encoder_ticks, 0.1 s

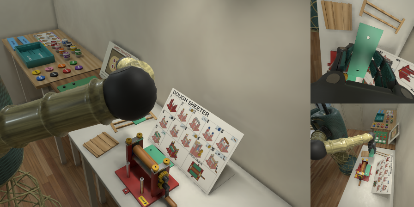R joints 117 30 61 116 -79 -65 -20, 655 -21 222, 10 3 -99, 98 15 10, 55. Torso joints 715. Base. Camera 341 -882 913, 36 73 -58, 91 -42 3
3383,2393,2747,3366,1145,1308,1821,55,715,0,0,2048

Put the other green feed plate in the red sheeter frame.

3414,2465,2733,3433,1118,1302,1804,40,716,0,0,2048
